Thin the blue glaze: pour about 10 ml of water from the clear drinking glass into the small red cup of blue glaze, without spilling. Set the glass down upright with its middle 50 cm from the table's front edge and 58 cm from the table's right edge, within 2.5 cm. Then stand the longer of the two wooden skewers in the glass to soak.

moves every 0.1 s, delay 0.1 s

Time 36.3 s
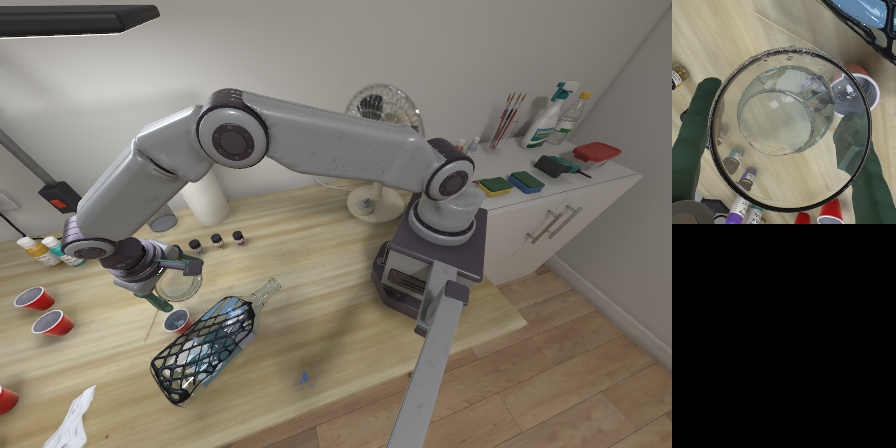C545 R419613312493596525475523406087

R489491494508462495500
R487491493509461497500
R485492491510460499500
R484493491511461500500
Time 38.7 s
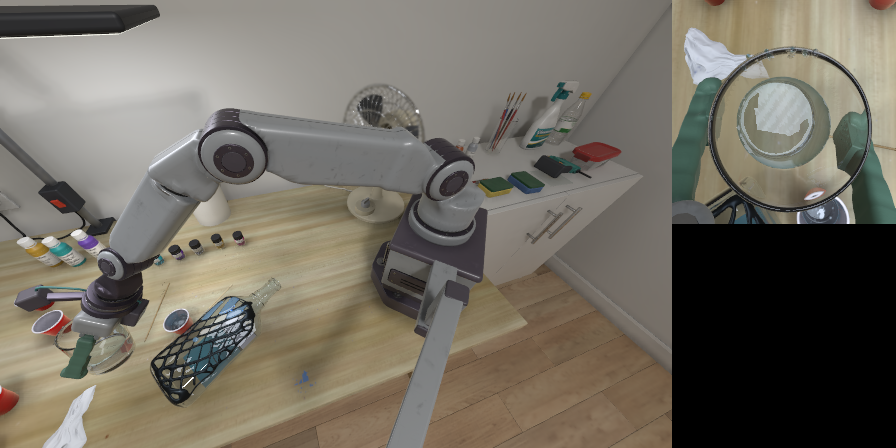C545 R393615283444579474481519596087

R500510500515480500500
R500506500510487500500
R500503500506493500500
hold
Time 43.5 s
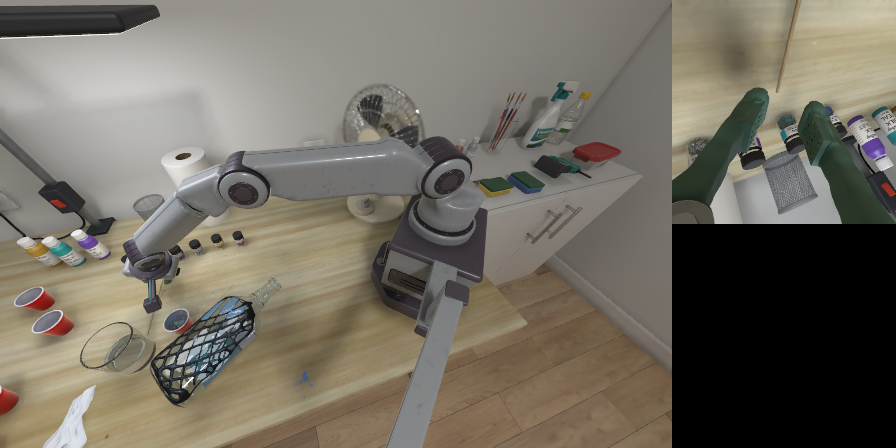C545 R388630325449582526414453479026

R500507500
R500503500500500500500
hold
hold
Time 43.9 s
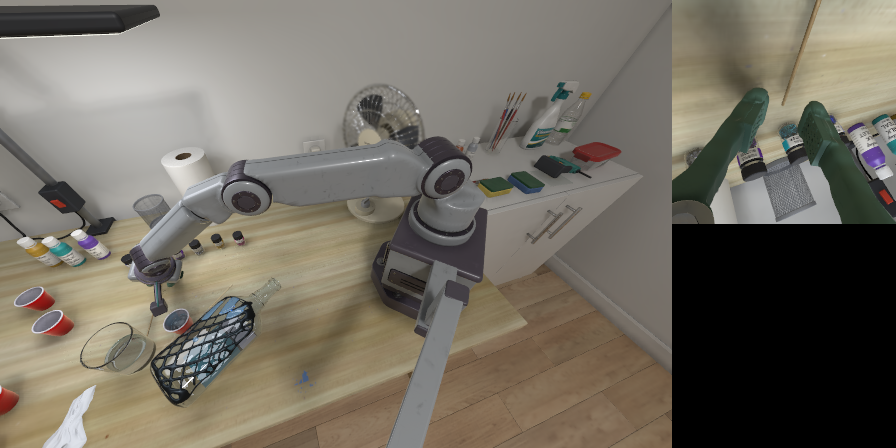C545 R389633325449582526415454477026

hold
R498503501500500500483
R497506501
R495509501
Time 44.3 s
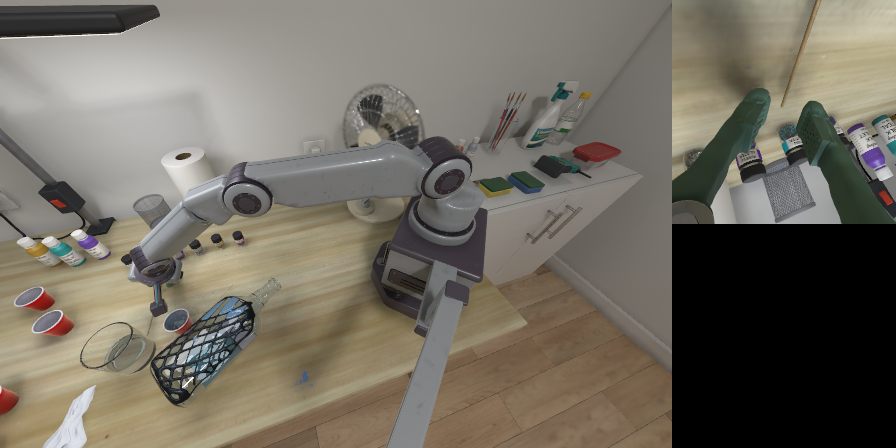C545 R388634325449582526415454477009

R493511501
R493511501
R495508501
R498504500
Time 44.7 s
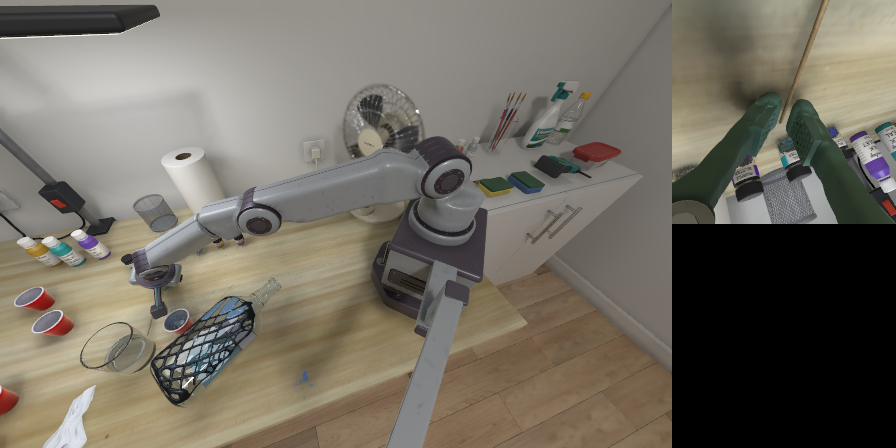C545 R385637326449582526414454477007

R499505501500499501500
hold
hold
hold
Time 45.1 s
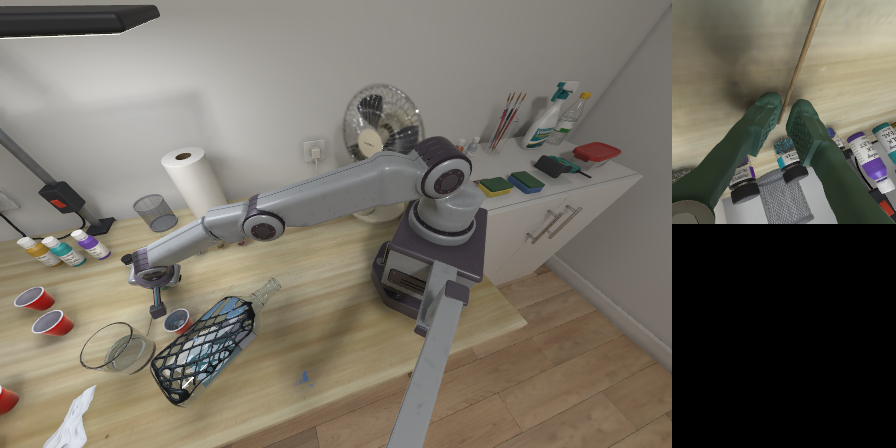C545 R385637326448582525415453476007

hold
R501504501500500500493
R501503501
hold
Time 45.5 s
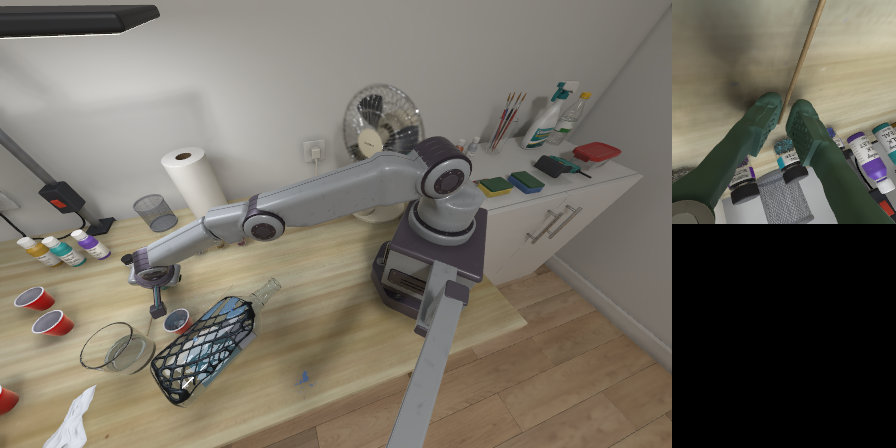C545 R385638326448582525415453476002

hold
hold
R501500500501501500500
R500497500503501501500
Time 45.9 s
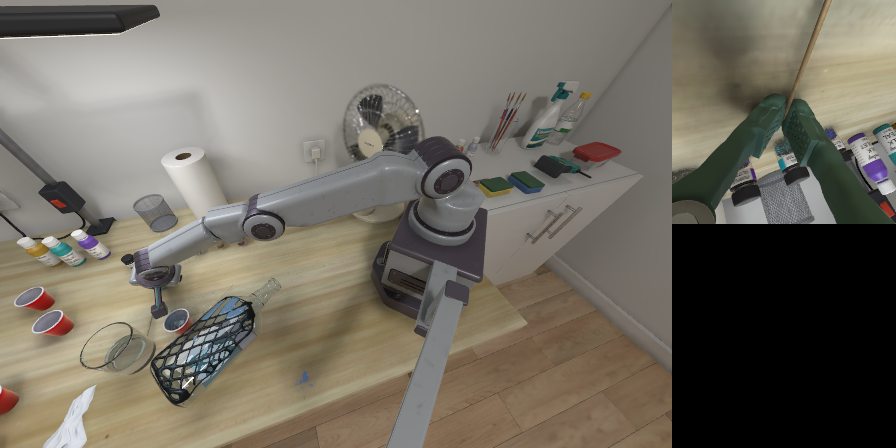C545 R385638326448581526415453476000

R500492500506500501500
R499487500509500502500
R500481502513500503500
R499476505515500504500
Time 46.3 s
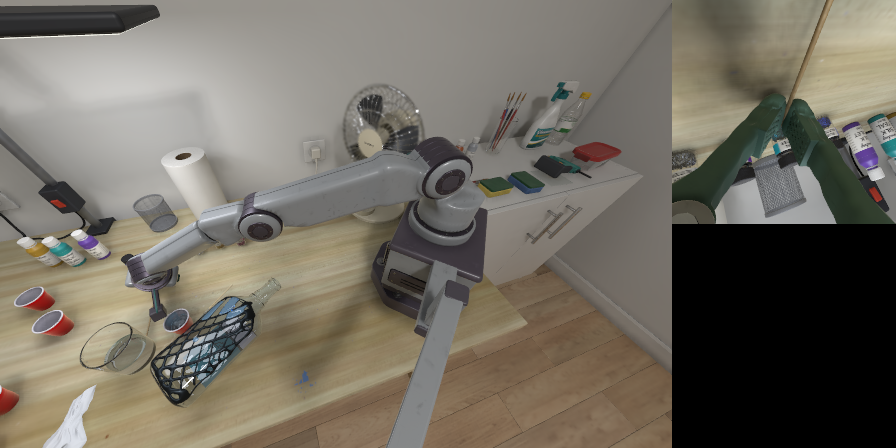C545 R385633326446576537416455470000

R498475509508499502500
R499477513499498500500
R504481509493497498500
R511486502490496496500
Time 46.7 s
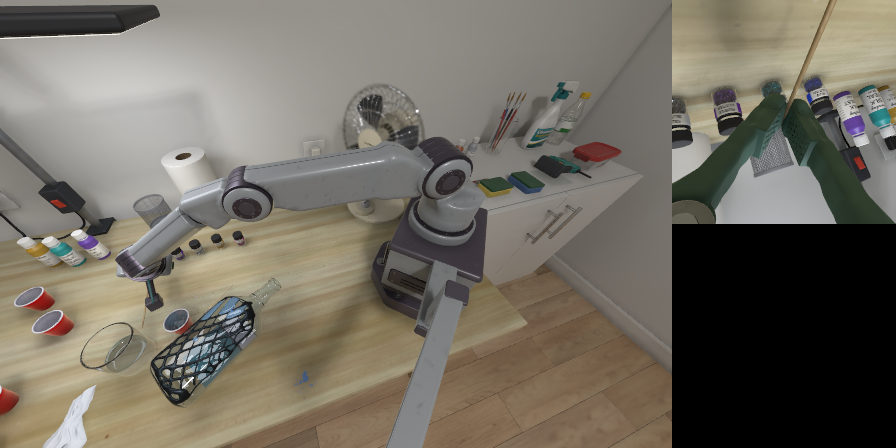C545 R385623330444574537418454466000

R517489496488496496500
R523492492488497496500
R532497484490501494500
R538501479493507492500
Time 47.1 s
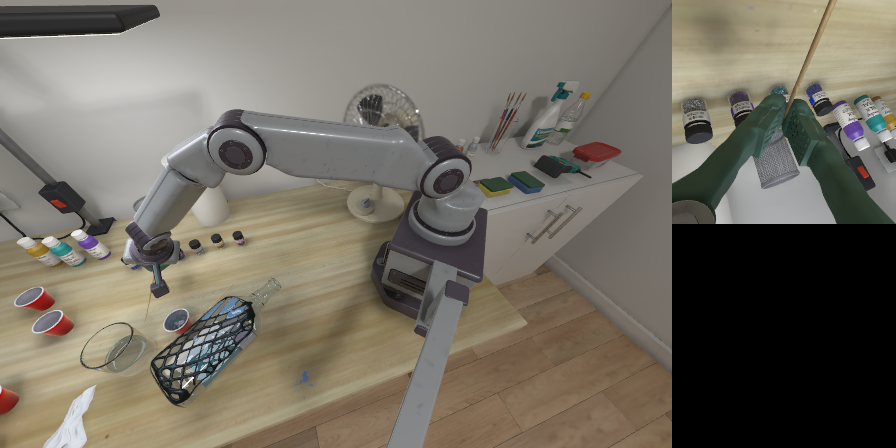C545 R393620328446581523417454469000

R537503479494517492500
R534504481495524493500
R531504484497527494500
R528504486498527495500
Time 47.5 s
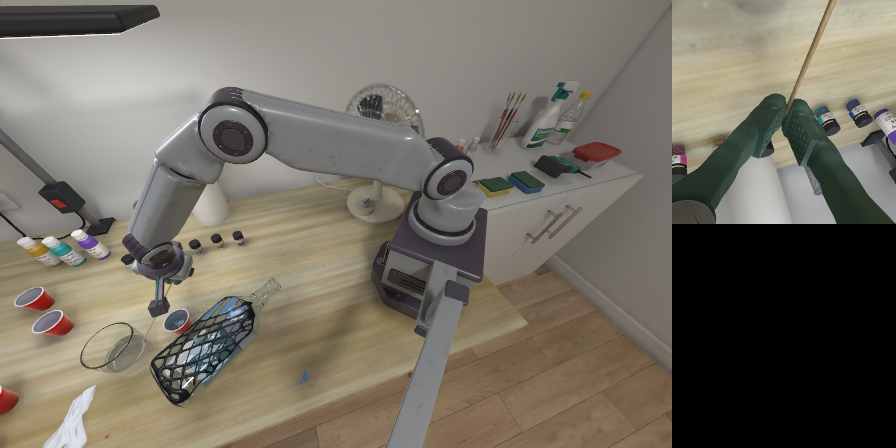C545 R408621319462588528408461497000

R523504488499522496500
R518505490500515497500
R510506494501508498500
R504505498501504499500
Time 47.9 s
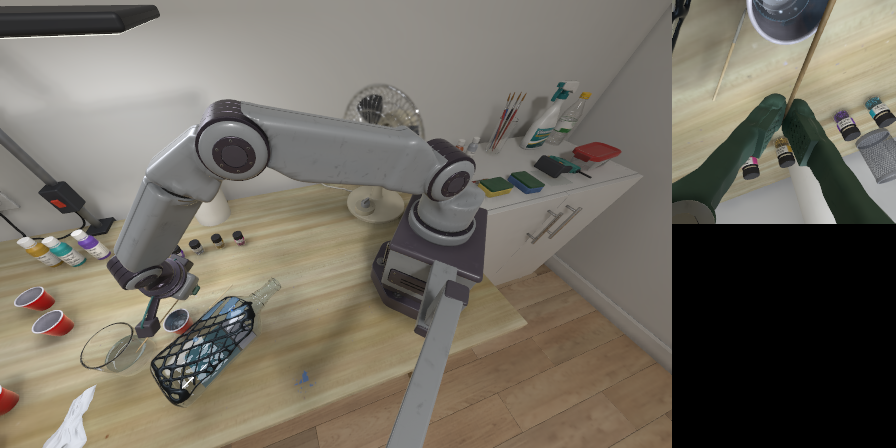C545 R417623314476590536409466524000

hold
R500501500
R500501500500500500500
hold
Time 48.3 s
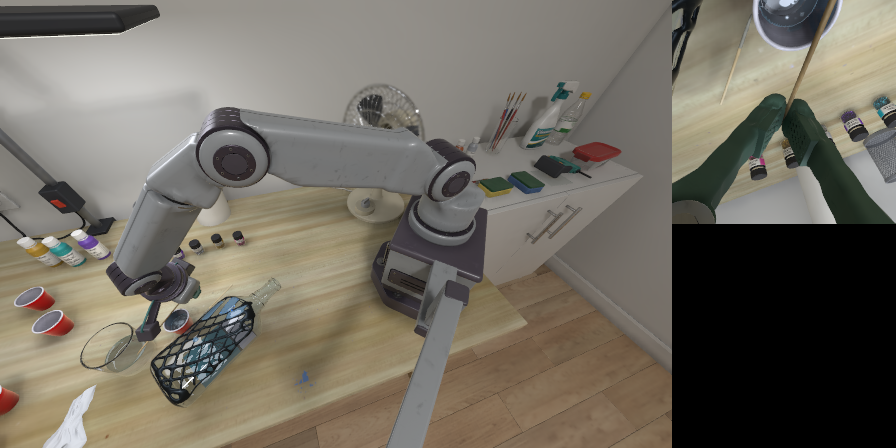C545 R418623314476590537410466525000

hold
R500502500
R499504500
R499508500
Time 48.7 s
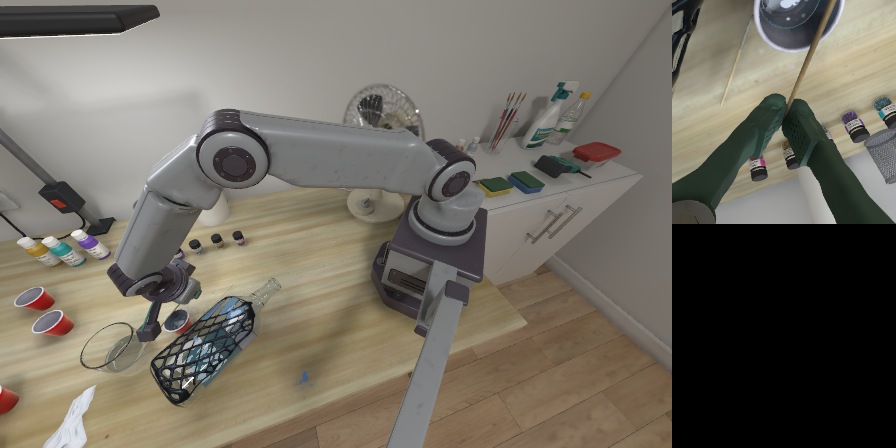C545 R417624314476590537410466525000

R500510501501500500500
R500509501
R500508500
R500505500
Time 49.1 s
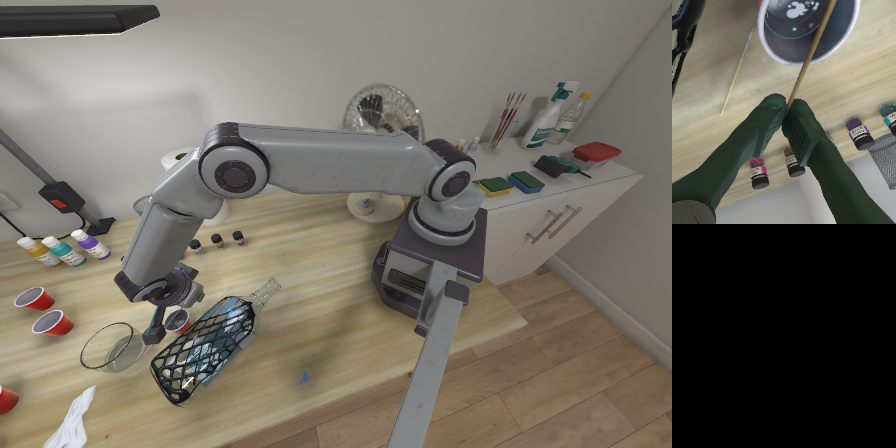C545 R417628314477589538410466525000

R500503500500500500514
hold
hold
hold
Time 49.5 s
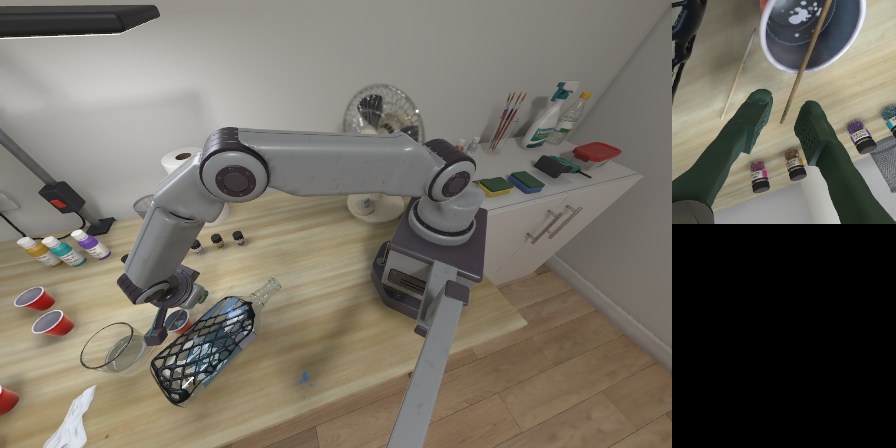C545 R417629314477589538410466525020

hold
hold
R501493499
R501484497
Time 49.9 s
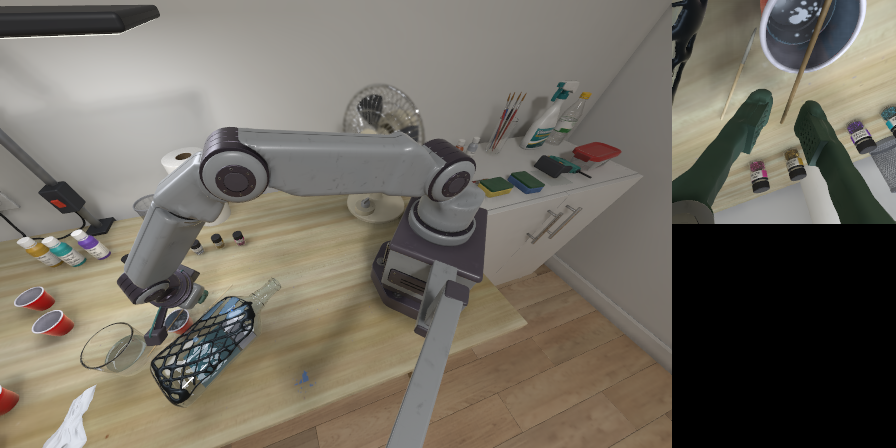C545 R418628314477589538410466525020

R499474491495503501500
R496469485489507503540
R492473481483512506540
R489481479480516507540
